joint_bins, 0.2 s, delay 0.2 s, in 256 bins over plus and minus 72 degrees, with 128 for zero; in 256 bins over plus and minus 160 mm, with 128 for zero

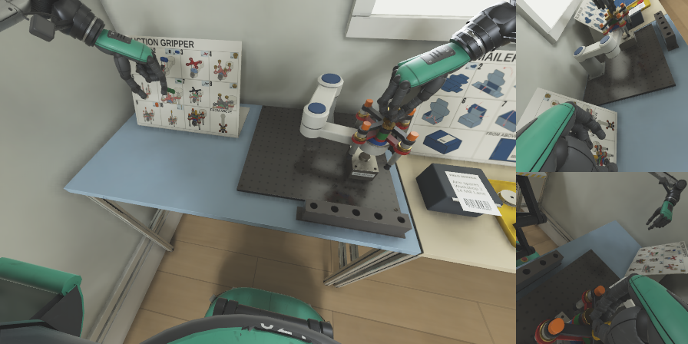R joints 86 43 -62 68 111 -96 -73, 553 -212 203, 0 1 -100, -20 98 1, 0, tips 16 42 122, 23 52 124, 6 57 124, -10 43 56, -22 42 51. L joints 106 69 -90 75 122 -77 -59, 542 379 216, 0 0 -100, -45 89 0, 21, tips 15 -22 124, 15 -72 126, 6 -43 74, -10 -40 66, -22 -39 60. Torso joints 228. Base. Head 11 45. Camera 140 16 478, 59 14 -80, 19 -98 -3

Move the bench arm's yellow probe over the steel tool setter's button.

129 128 127 128 128 128 128 80 128 126 128 128 128 128 128 130 128 128 129 127 128 128 130 128 128 128 128 128 128 128 55 128 128 128 128 128 128 128 128 128 128 128 128 128 128 128 128 128 128 128 128 128
